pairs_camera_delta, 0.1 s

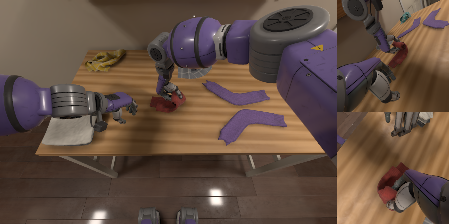R 35 -59 586, 67 47 57, -73 29 62, 11, tips 15 30 125, 21 56 126, 4 56 126, -13 50 122. L -151 17 518, 1 54 84, -57 69 -44, 32, tips 15 -23 124, 21 -70 125, 4 -70 125, -13 -70 121. Base. Head 0 57. Camera 1308, 0 -54 -84

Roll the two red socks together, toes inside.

R: position x=-3 y=+3 z=+4 rotation rx=+0.0 ry=+0.6 rz=-1.0 grip=-11 thumb thumb_x=+0 thumb_y=+3 thumb_z=-1 index index_x=+0 index_y=-2 index_z=-1 middle middle_x=+0 middle_y=+0 middle_z=-1 ring ring_x=+0 ring_y=+0 ring_z=+0 | L: position x=+0 y=+0 z=+0 thumb thumb_x=+0 thumb_y=+0 thumb_z=+0 index index_x=+0 index_y=+0 index_z=+0 middle middle_x=+0 middle_y=+0 middle_z=+0 | base forward=+0 left=+0 turn_left=+0.0
